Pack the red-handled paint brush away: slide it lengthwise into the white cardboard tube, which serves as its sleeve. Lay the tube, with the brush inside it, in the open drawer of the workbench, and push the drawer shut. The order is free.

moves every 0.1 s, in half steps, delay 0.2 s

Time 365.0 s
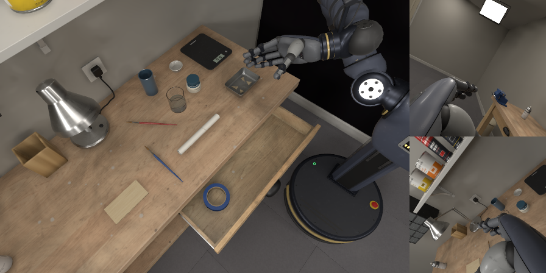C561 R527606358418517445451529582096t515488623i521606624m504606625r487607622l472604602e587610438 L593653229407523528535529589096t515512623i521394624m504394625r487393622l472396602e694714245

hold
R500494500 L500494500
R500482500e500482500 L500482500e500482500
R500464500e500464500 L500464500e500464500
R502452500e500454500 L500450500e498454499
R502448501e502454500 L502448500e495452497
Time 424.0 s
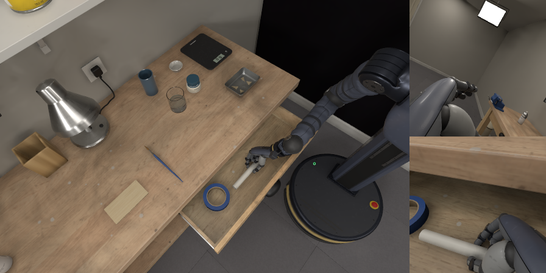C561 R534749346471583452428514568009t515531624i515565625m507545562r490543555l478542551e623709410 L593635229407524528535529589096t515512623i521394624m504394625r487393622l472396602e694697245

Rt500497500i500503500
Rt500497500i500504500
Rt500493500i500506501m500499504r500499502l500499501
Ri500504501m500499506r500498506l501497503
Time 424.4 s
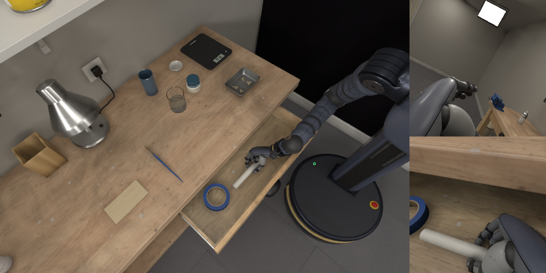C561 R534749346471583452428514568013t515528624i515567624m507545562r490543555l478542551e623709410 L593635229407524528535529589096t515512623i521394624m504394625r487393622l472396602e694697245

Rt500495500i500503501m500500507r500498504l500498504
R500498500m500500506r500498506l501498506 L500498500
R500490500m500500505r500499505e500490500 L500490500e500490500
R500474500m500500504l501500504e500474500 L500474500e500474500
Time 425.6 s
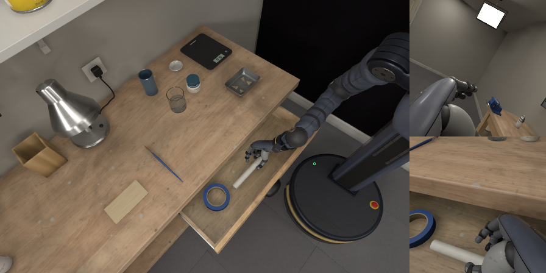C561 R534733346471583452428514568023t515521624i515573626m507544574r490540566l479539560e623694410 L593619229407524528535529589096t515512623i521394624m504394625r487393622l472396602e693680244

hold
hold
hold
R510480499t500502500i500497500
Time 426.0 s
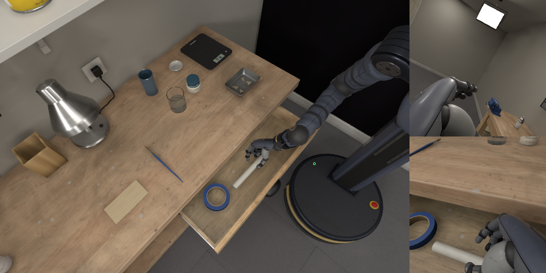C561 R534732346471583452428514568023t515521624i515573626m507544574r490540566l479539560e623692410 L593618229407524528535529589096t515512623i521394624m504394625r487393622l472396602e694679245

R519460495500500502500t500504500i500494500
R534442489503498503500t500504500
R551436481503496505500t500504500i500494500e521496503
R573452469504494507500t500503500i500494500e522490513
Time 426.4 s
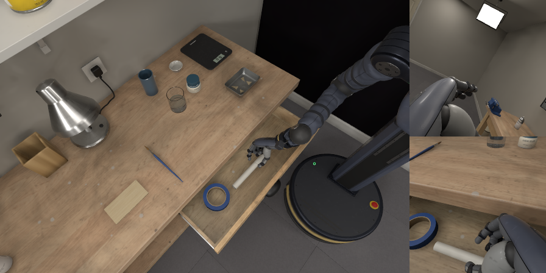C561 R537726345470583453428513568018t515523624i515569626m507544574r490540566l479539560e626692410 L593618229407524528535529589096t515512623i521394624m504394625r487393622l472396602e694679245

R590476456507490511500t500503500i500494500e525488516
R601492451507490511500t500503500i501494500e522490513
R603498449507490511500t500504500i501494500e522494507
R601504449507490511500t500504500i501494500e513498501
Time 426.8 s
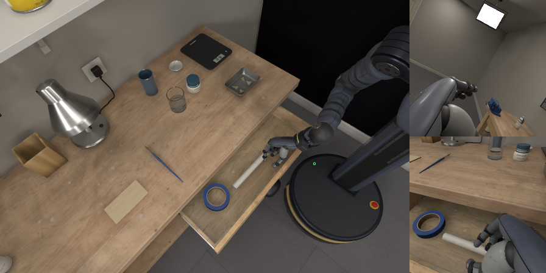C561 R553717338468583455424505564011t515527624i515562626m507544574r490540566l479539560e631690412 L593618229407523528535529589096t515512623i521394624m504394625r487393622l472396602e694679245

R597514450507490513500t500504500i501494500e510500498
R581544463507488513500t500504500i501494499e512498499
R562576476507488513500t500504500i501495499e513496501
R535598491507490511500t500504500e501498504
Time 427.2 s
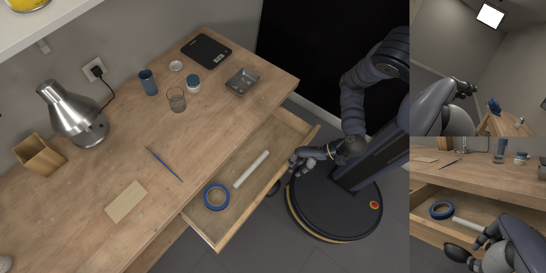C561 R572718330464582456420497560004t515531624i516556626m507544574r490540566l479539560e633690412 L593618229407524528535529589096t515512623i521394624m504394625r487393622l472396602e694679245

R511606503504490509500t500504500i500498500e490502502
R497598511504492507500t500504500e484504502
R492580517504494507500t500504500
R481550523503496503500t500504500e493496506
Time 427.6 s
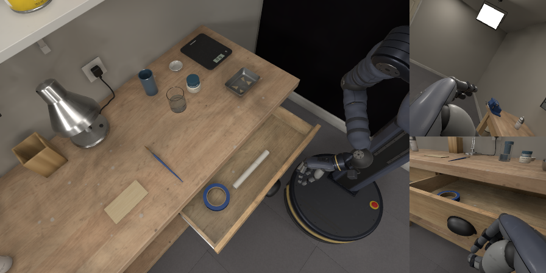C561 R580740327460581457416486553000t515536624i517551625m507544574r490540566l479539560e633690412 L593618229407524528535529589096t515512623i521394624m504394625r487393622l472396602e694679245

R467522533502498501500t500505500
R459506541505500503500t500502500
R454502545508502508500t500505498i501495498m500500499r500500498l500500499
R439502559515506517500t500505498i501494498m500501498r500500497l501500497
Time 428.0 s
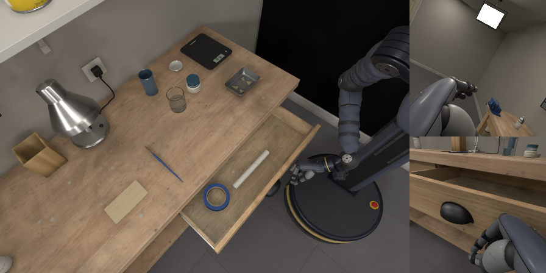C561 R576749332458581458415483550000t515539625i517551626m507544574r490540566l479539560e631689414 L593618229407523528535529589096t515512623i521394624m504394625r487393622l472396602e694679245

R429502568521506524500m500501498r500500497
R424502575523508527500m500501499r500500497l501500498e466496513
R422500576524508529500m500501499r500501498l500501498
R422500574524508529500
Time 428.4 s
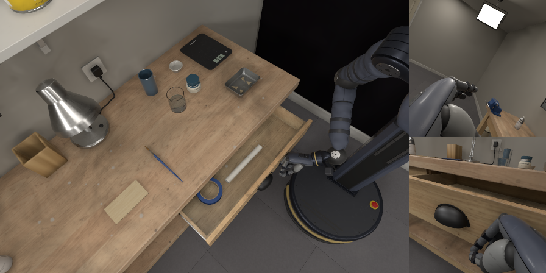C561 R563750344446578469420466550000t515540624i517551625m507542569r490540563l479539557e625688417 L593618228407523528535529589096t515512623i521394624m504394625r487393622l472396602e694679245

R422502574524508529500r500501499
R422502574524506529500i500496499
R424502573523506527500
R429500568520506522500t500504499
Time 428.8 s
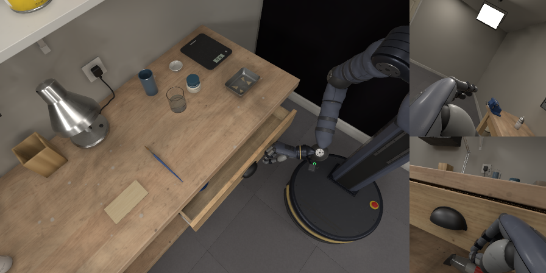C561 R546751359430569485433442546000t515540624i517551625m507543567r491541560l479540555e619688417 L593618229407523528535529589096t515512623i521394624m504394625r487393622l472396602e694679245

R437500560515506517500
R452500547509504510500
R464498536505502505500
R474498527
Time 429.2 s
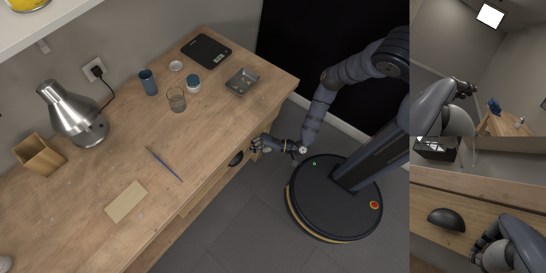C561 R532751372420559496444427540000t515539625i517551625m507543568r491541560l479540555e613688417 L593618229407524528535529589096t515512623i521394624m504394625r487393622l472396602e694679245

R477498522500500502500
R480498520
R485498514
R493500506t500504498i501497499
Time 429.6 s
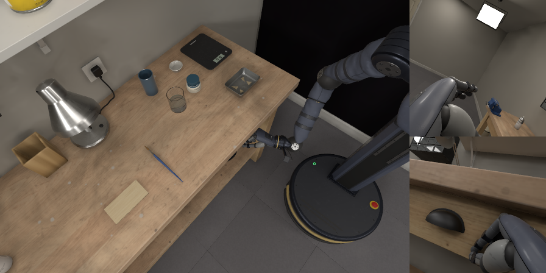C561 R527751378418558497446425539000t515539625i517551625m507543568r491541560l479540555e610687418 L593618229407523528535529589096t515512623i521394624m504394625r487393622l472396602e694679245

hold
hold
hold
hold
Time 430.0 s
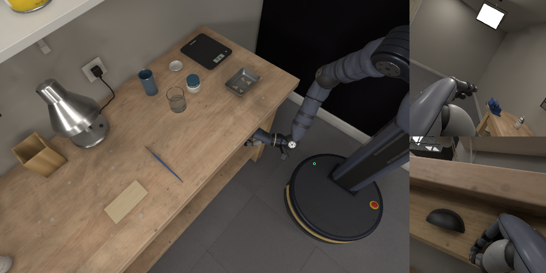C561 R525751379419558497446426539000t515539624i517551625m507543568r491541561l479540555e610687418 L593618229407524528535529589096t515512623i521394624m504394625r487393622l472396602e694679245

Rt500503499
hold
R507498494t500501500i500500499
R518496483t499483503i498519503m499500502r499500502l500500501e502500500
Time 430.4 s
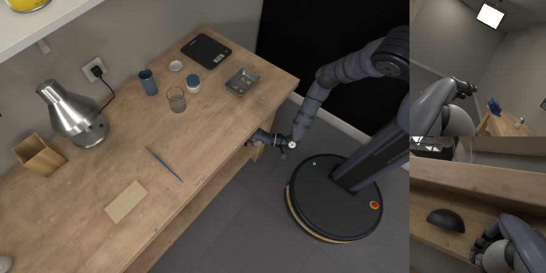C561 R525751379419558497446426539000t515539624i517551625m507543568r491541561l479540555e610687418 L593618229407524528535529589096t515512623i521394624m504394625r487393622l472396602e694679245

R533494469t500459502i498539503m499500505r500499503l500500502
R548490455t501451498i499551498m500500506r500498503l500500503
R562488443i500537495m500500502r500499503l500500502
R569484437m500501501l500500502
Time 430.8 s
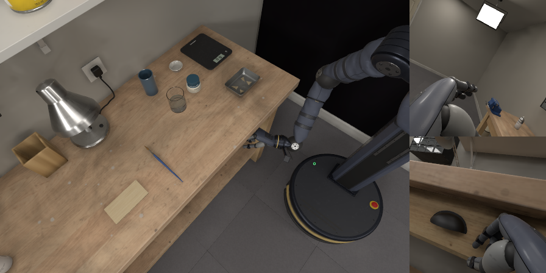C561 R530750374419558497446426539034t514512628i515580629m506543572r490540563l479540557e612688417 L593618229407524528535529589096t515512623i521394624m504394625r487393622l472396602e694679245

R565486438i500506498
R555488447m500500501r500501501l500499501
R540492461
R525494475
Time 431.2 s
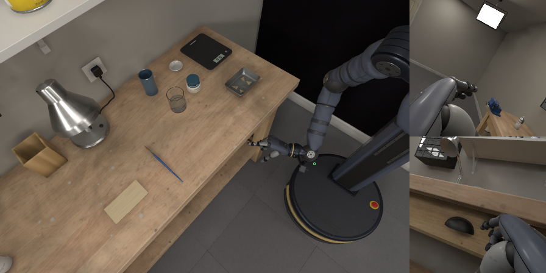C561 R543747363419558497446426539072t515488623i515606623m506544574r490540565l478540559e618690414 L593618229407523528535529589096t515512623i521394624m504394625r487393622l472396602e694679245

R513496486i500499500l501500500
R507498494
Rt500501500
hold
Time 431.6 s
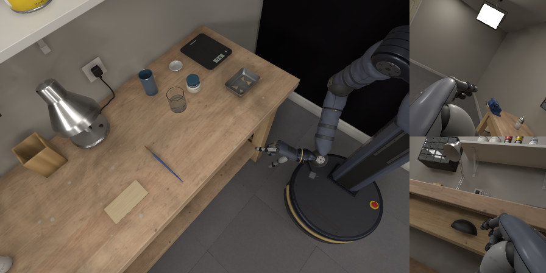C561 R549745357419558497446426539073t515487623i515606624m506543574r490540566l478539559e622691411 L593618229407524528535529589096t515512623i521394624m504394625r487393622l472396602e694679245

hold
hold
hold
hold
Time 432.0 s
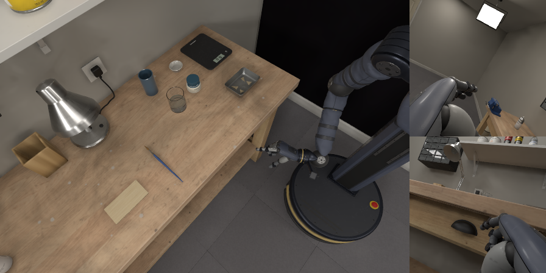C561 R549745357419558497446426539071t515488623i515605623m506543574r490540566l479539559e622691411 L593618229407524528535529589096t515512623i521394624m504394625r487393622l472396602e694679245

hold
hold
hold
hold
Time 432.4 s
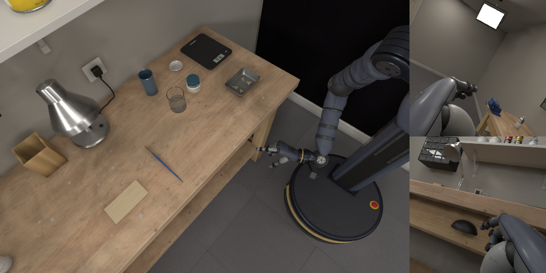C561 R549745357419558497446426539071t515488623i515605623m506543574r490540566l479539559e622691411 L593618229407524528535529589096t515512623i521394624m504394625r487393622l472396602e694679245

hold
hold
hold
hold
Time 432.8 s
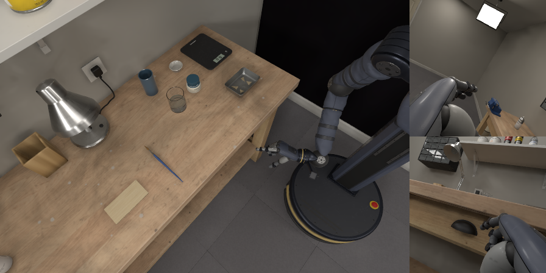C561 R549745357419558497446426539071t515488623i515605623m506543574r490540566l479539559e622691411 L593618229407524528535529589096t515512623i521394624m504394625r487393622l472396602e694679245

done
